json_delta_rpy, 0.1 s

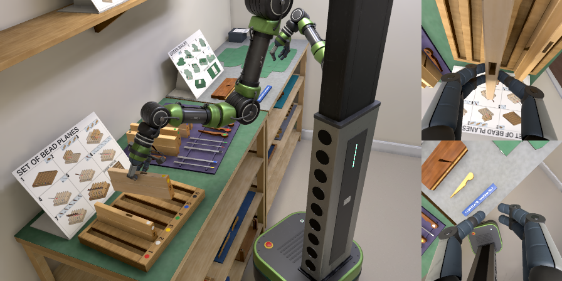R 503 -269 219, 34 -6 -94, -18 -98 0, 22, tips 0 -20 146, 12 19 147, -12 19 147. L 166 757 192, 34 10 -94, -47 88 -7, 14, tips 0 16 144, 12 -15 146, -12 -15 146. Base. Camera -811 1113 972, 69 -47 -55, -61 -79 -8

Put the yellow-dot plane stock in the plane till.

{"left": {"position": {"x": -5.9, "y": 9.8, "z": -11.5}, "rotation": {"roll": -0.1, "pitch": 0.1, "yaw": -1.0}, "grip": 0.00}}
